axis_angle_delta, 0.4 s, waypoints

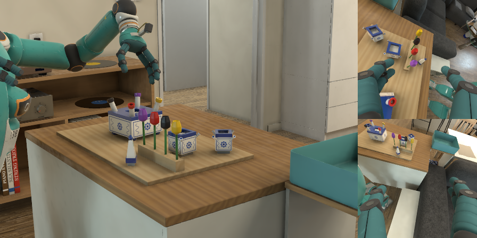R 155 -405 334, 69 30 -66, 56 -79 22, 126, tips 0 -75 146, 12 74 147, -12 74 147. L 501 79 243, 8 -69 -72, -80 -48 37, 98, tips 0 59 146, 12 -55 147, -12 -55 147. Base. Camera 292 -1537 537, 19 95 -26, 98 -20 -2

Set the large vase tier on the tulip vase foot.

right position: 0.0 0.0 0.0
left position: 2.2 -1.6 -2.0; rotation: 0.48 0.39 0.79 18.2; gripper: 8.3; thumb: 0.0 -0.6 0.0; index: 0.0 1.0 0.0; middle: 0.0 1.0 0.0
base: 0.0 0.0 0.0
